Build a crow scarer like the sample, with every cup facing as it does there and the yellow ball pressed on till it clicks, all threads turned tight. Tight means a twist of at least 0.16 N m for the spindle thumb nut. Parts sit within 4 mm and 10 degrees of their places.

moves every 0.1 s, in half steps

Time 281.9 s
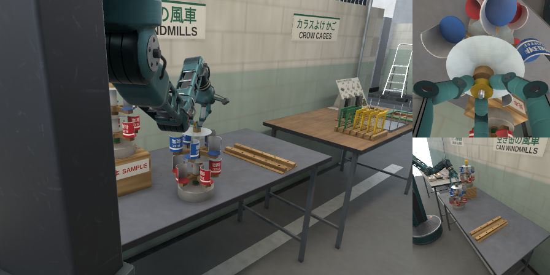C518 R491582541484597518423499437023t500481652i518510652m483510652e475554460

R494500498500602500500
R494500500498602500500
R494500500498600500500
R494500500500590500500
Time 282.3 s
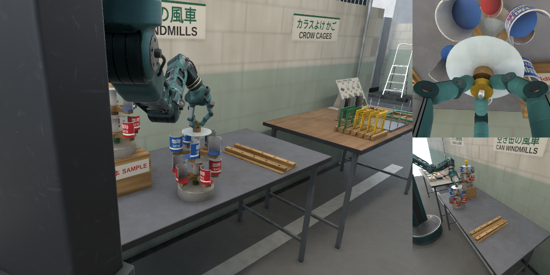C518 R491582541500597524400499505023t500481652i518510652m483510652e467547466

R496500502500572500500
R496498502498544500500
R496498502498520500500
hold
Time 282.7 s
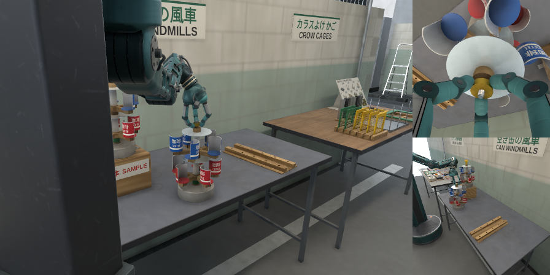C518 R491582541509597522408500540023t500481652i518511652m483510652e465536470

hold
Rt500511495i486491493m513493493
R498500502500494500500t500504498i495497498m505497498
R498500500500482500500t500499500i501500500m499500500
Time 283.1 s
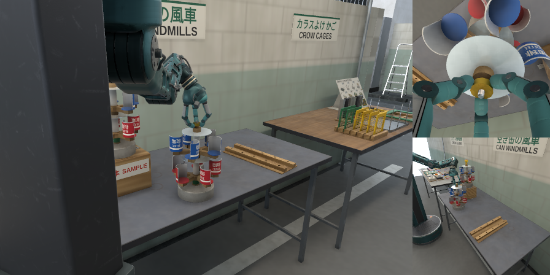C518 R491581541509597522408500538024t500480652i519511652m483510652e465536470

R498500500500464500500t500499500m499501500
R500502500500432502500t500498500i501501500m498501500
R504502498500406502500t500498500i502501500m498501500
R506500498502392500500t500496499i504502500m496502500
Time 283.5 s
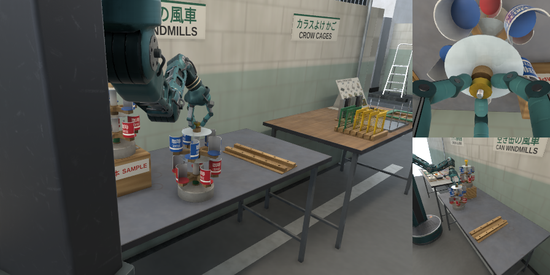C518 R490582541496597523401499486030t500477652i521512652m481511652e468548465

R506500500502390500500t500495499i504502500m496502500
R506500500502390500500t500497500
R504500502502394500500m498501501
R504500502502416500500
